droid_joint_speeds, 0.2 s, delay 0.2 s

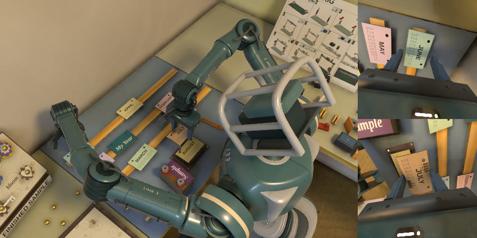R joints 120 19 -101 113 -64 79 -1, 338 -17 103, 1 -1 -100, 100 0 1, 57. L joints 106 25 -119 54 -65 82 -68, 612 242 42, 0 0 -100, 100 -2 0, 67. Torso joints 250. Base. Camera -52 549 1055, 36 -50 -79, -79 -61 3

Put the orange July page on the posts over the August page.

[-0.05, -0.03, -0.09, 0.16, -0.13, -0.15, 0.15, 0.48, 0.01, 0.01, 0.00, 0.03, 0.00, -0.01, 0.01, 0.39, 0.003, 0.000, 0.000, 0.00]
